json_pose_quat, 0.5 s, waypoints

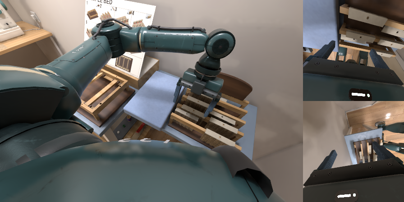R 548 -258 349, 0 0 -100, -100 0 0, 110. L 383 51 123, -25 0 -97, -2 -100 0, 106. Base. Head 31 52. Camera 94 39 470, 53 32 -78, 52 -85 0
{"right": {"position": [0.548, -0.258, 0.349], "rotation": [0.001, 0.708, -0.706, 0.002], "gripper": 0.110}, "left": {"position": [0.383, 0.051, 0.123], "rotation": [0.001, 0.992, -0.011, -0.126], "gripper": 0.106}, "base": [0.000, 0.000, 0.000], "head": [0.548, 0.900]}

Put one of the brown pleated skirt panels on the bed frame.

{"right": {"position": [0.548, -0.258, 0.350]}, "left": {"position": [0.376, 0.053, 0.078], "rotation": [0.003, 0.992, -0.012, -0.124]}}
